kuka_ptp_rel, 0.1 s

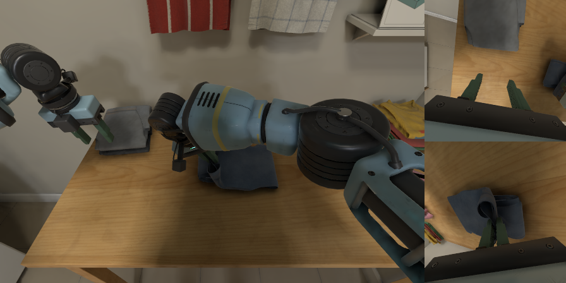R joints 114 -9 -104 57 -103 98 -113, 568 0 75, 15 -44 -89, 5 90 -44, 7. L joints 109 52 -78 93 86 -87 40, 572 300 156, 14 -11 -98, -1 -99 11, 55. Torso joints 412. Base. Head 0 45. Camera 193 0 520, 71 0 -71, 0 -100 0

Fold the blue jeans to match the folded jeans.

R: PTP_REL {A1 -0.94, A2 -1.74, A3 -0.83, A4 -2.85, A5 -0.32, A6 0.18, A7 -0.54}
R: GRIP(5.4)
